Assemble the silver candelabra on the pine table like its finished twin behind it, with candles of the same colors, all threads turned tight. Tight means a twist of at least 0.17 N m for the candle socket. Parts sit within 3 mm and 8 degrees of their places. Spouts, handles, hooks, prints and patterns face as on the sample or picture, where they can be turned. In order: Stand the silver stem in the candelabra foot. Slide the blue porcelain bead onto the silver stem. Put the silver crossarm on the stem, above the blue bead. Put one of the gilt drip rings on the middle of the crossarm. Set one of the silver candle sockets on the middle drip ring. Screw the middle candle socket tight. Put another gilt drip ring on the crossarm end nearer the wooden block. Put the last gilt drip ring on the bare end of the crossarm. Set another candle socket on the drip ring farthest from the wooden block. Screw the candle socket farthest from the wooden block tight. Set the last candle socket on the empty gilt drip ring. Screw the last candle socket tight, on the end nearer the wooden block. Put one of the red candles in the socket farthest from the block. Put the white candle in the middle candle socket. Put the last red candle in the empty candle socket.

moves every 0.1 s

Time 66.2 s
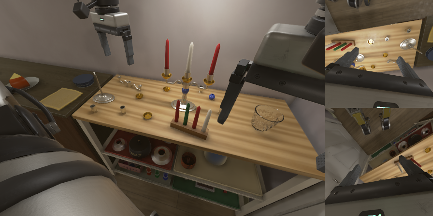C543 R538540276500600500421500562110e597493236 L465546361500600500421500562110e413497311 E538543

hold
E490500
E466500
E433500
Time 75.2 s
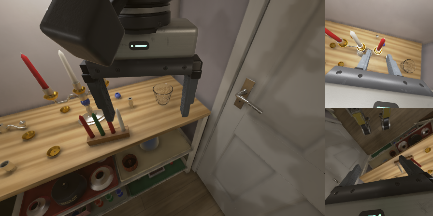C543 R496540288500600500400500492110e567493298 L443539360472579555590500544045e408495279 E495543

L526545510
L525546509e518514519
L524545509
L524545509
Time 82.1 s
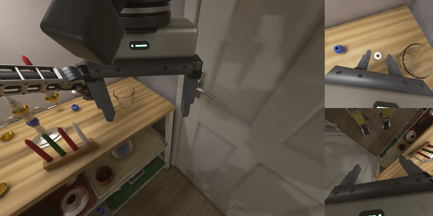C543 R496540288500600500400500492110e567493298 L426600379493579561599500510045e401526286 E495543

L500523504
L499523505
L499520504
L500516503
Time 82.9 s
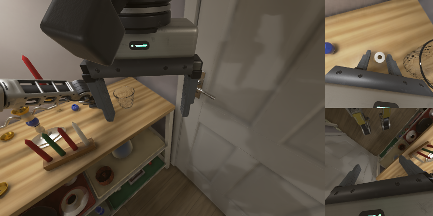C543 R496540288500600500400500492110e567493298 L426612381493579561599500510045e405534289 E495543

L500500500
L500500500500500500460
L500500500500500499460
L500500500500500499461
hold
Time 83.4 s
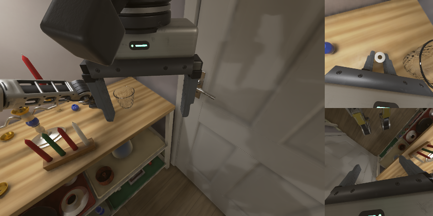C543 R496540288500600500400500492110e567493298 L426612381494579561599499510025e405535289 E495543

hold
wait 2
R497499502501500502500
R492498506503499504500
R486496510505499507500
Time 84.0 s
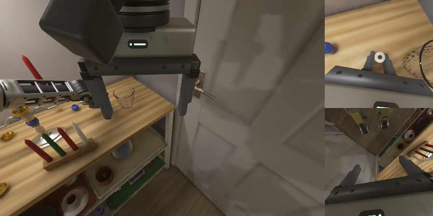C543 R495540289497600502400497492110e567493298 L426612381494579561599499510025e405535289 E495543

R480494514506498510500e499497498
R475491518509497512500e499495497
R470486522512496515500e498496498
R465480525514495517500e499496498
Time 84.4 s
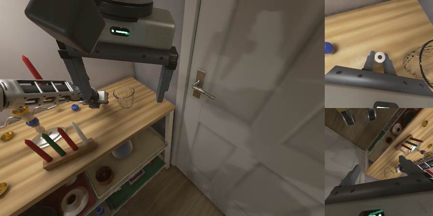C543 R484535297479597515403481486110e567491298 L426612381494579561599499510025e405535289 E495543

R462473528516493519500e499495497
R460466529520491520500e499495497
R459457530523490522500e499495497
R458447528526488523500e499494496
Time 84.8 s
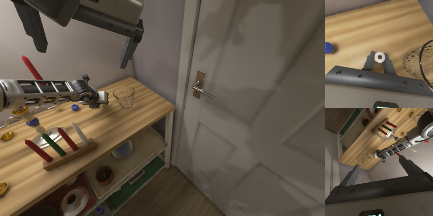C543 R467521310449578536415460465110e566489296 L426613381494579561599499510025e405535289 E495543

R460438525529487522500e498494495
R463429519533485521500e498493495
R466422511537484520500e498493495
R471419501540483519500e498493495
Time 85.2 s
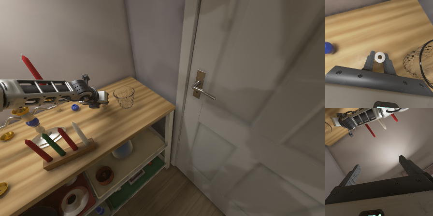C543 R450491318421536549440464429110e564486294 L426612381494579561599499510025e405535289 E495543

R477418489543482517500e498493495
R483421477546482515500e498493494
R488427466548482512500e498493494
R492438457550482509500e497493495
